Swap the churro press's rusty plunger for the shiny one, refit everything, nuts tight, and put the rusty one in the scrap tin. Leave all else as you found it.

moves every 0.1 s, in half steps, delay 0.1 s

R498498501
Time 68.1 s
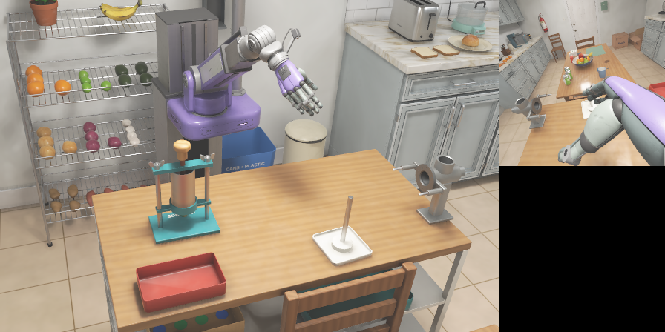C534 R558672607575565506501508400093t515490622i521603619m504605623r487605619l472601598e510654652

Rm500499500
Ri498500500m500485501r500493502l500498501
Ri496500500m500461494r500464501l501481507
Ri495500500m501442477r501441485l504457503
Rm502447465r503437465l509439482
Rm502468470r505459461l509450468
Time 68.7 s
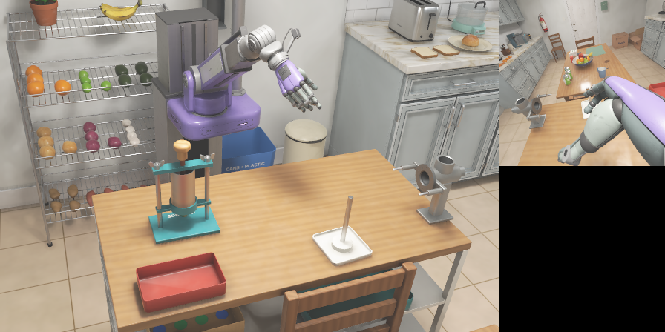C534 R558672607575565506501508400076t515490622i517603619m505558612r487560616l473573605e510654651

Ri499500500r503482470l507472469
Rm501496493r501497490l503491482
Rr500499497l502498494
R498496501r500499496l501499497
R498486501r500499496l501500499e500488500
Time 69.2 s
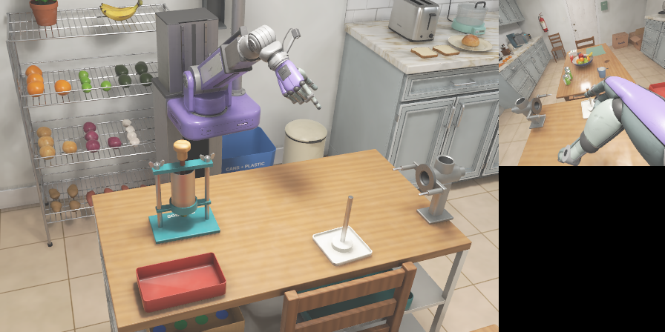C534 R558672607575565506501508400065t515490622i516603619m506536587r491532582l482533572e510654652

R498474501e500474500
R498460501e500462500
R498448501e499452498
R498446501e500448500
R498452501e498452501
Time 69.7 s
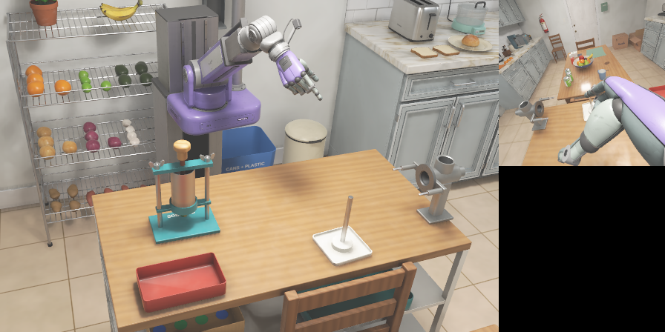C534 R558663607575565506501508400065t515490622i516603619m506536587r491532579l482533571e510647651

R498454501e500456500
R498456501e500458500
R498458501e500460500
R498460501e500462500
R498462501e500464500
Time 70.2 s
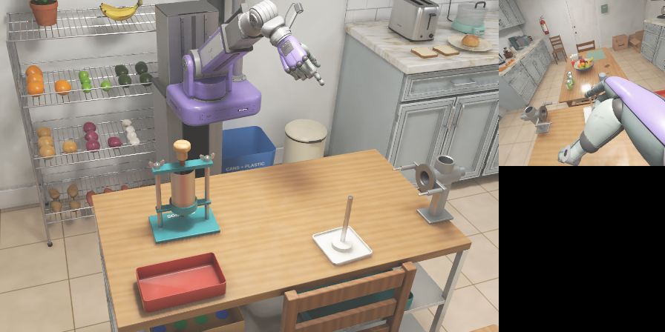C534 R558654607575565506501508400065t515490622i516603619m506536587r491532579l482533571e510636651

R496466501e498466501
R496462501e498464501
R498460501e500460500
R498454501e500456500
R498456501e502458499
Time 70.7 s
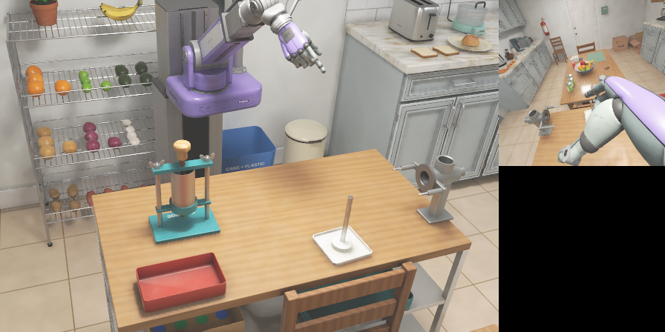C534 R558643607575565506501508400065t515490622i516603619m506536587r491532579l482533571e510627651

R498454501e500456500
R498458501e500458500
R498456501e500458500
R498460501e500460500
R498466501e500466500
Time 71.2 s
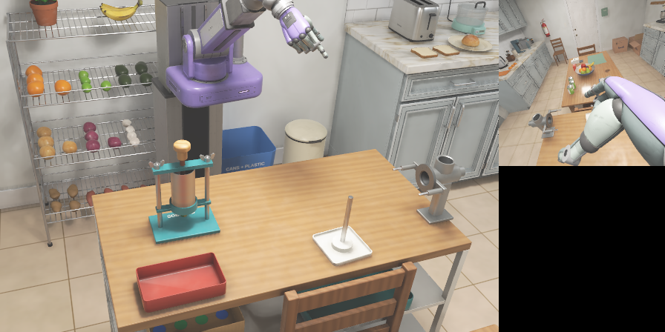C534 R558633607575565506501508400065t515490622i516603619m506536587r491532579l482533571e510616651

R498476501e498476501
hold
hold
hold
B505497500
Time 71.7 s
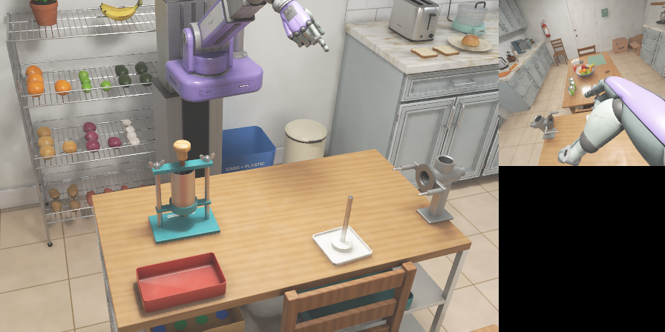C534 R558629607575565506501508400065t515490622i516603619m506536587r491532579l482533571e510611651

B515490500
B527482500
B534478501
B532479501
B520486500
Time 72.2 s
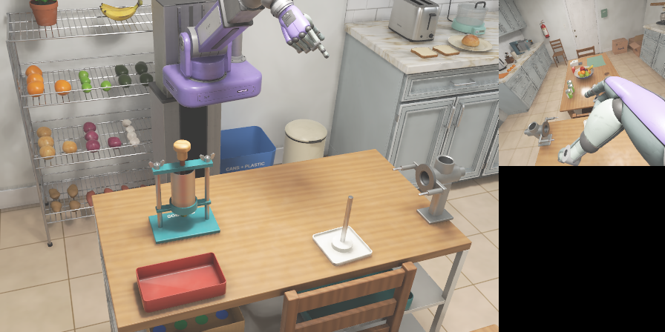C534 R556629593575565506501508400065t515490622i516603619m506536587r491532579l482532571e508611640

hold
hold
hold
hold
hold
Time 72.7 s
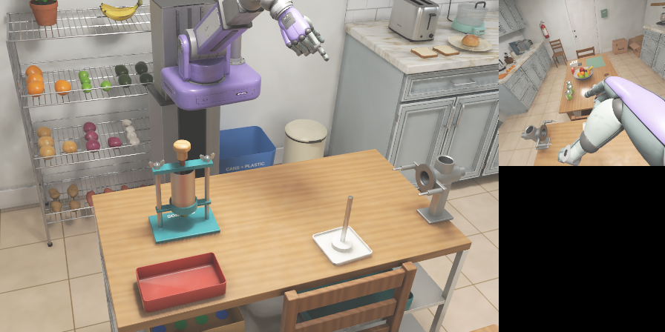C534 R556629590575565506501508400065t515490622i516603619m506536587r491532579l482532571e507611634

hold
hold
R490468502500508500500t500502500i500499500
R479440501498516501500t500505500i500496501
R457434499498524501500t500508500i499493502
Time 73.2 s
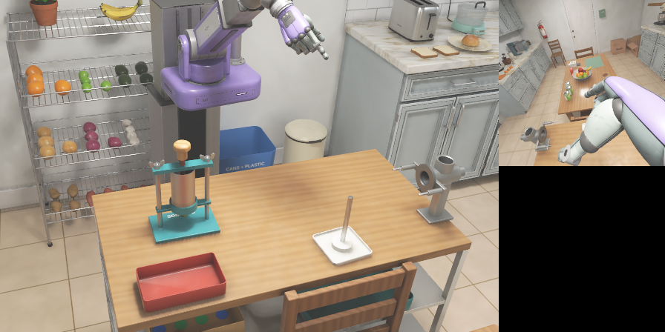C534 R555626589576565503497508400063t515491622i516603619m506536587r491532579l482532571e507610634

R432454496497530499500t500510500i499491503
R401488492497542499500t500511500
R379518490496554501500t500512500i500494502
R375544492496562501500t500510500i500493501
R377558491496566501500t500503500i500495501
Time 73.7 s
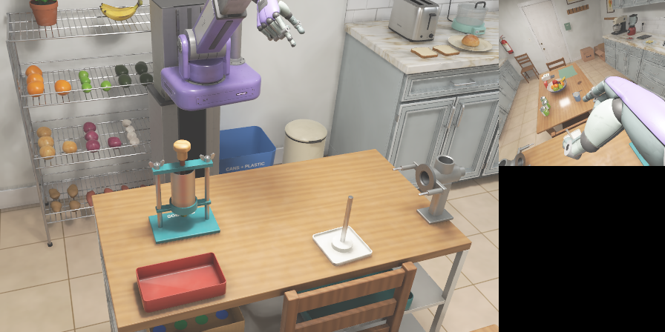C534 R534621586572565476464506407043t515506622i515592622m506536587r491532579l482532571e500604642

R381570489494572502500i500496501
R384576488494576502500t500499500i500497501
R391580488494576502500t500501500i500496501
R394582486494576502500
R396588486496576501500t500503500
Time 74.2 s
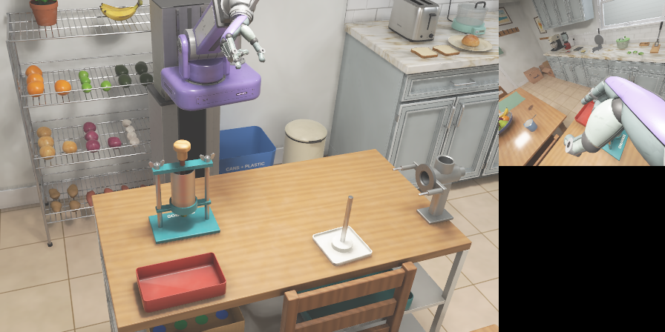C534 R507636582549564440421503438038t515508622i515586623m506536587r491532579l482532571e497621650

R399590482496574501500i500495500m500500499r500500498
R401594482497570503500t501513499i501485500m500499497r500499496l501499497
R404594478497564503500t500499500i500501500m500501500r500500499l500500501
R407596475497558503500t500499500m500500501l500500501
R415596474498548501500m500501502
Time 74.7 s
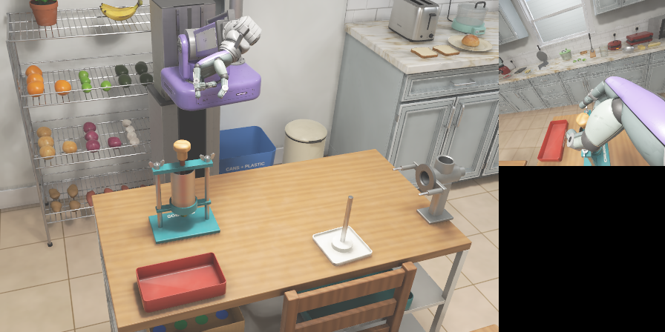C534 R479661577503561421400501497027t516515622i516578623m506536586r491531578l482532569e498641643

R436584473498536501500
R459566475500522500500
R481538484501512502500
hold
hold
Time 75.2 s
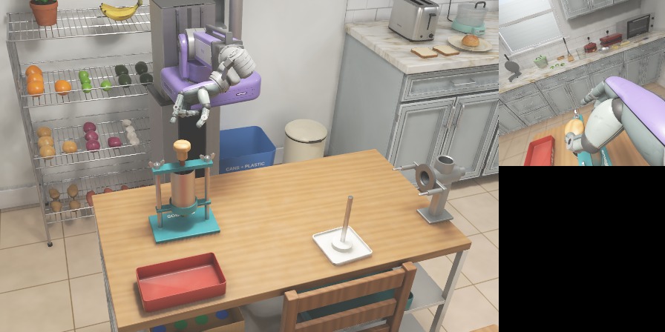C534 R467676571484560421402500520034t515512622i515584623m507537587r491532578l482532570e496655631

hold
hold
R489532489
R483562477
R482570470501500497500
R489556472
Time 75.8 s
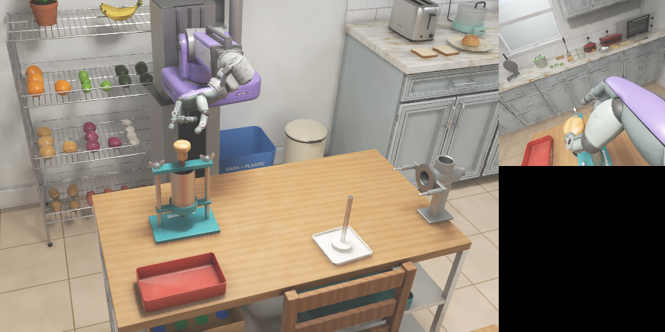C534 R466682569484560422402500520034t515512622i515584623m507537587r491532578l482532570e495660629

R492536479
R494522485
R498510494
R499504498
hold
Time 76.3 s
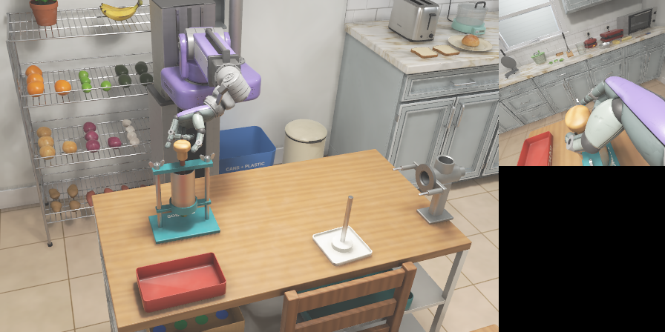C534 R464691564485560422402501520034t515512622i515584623m507537587r491532578l482532570e494667624

hold
hold
hold
R499496503
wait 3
Rt500502500i500499500
Rt500505500i500496500
hold
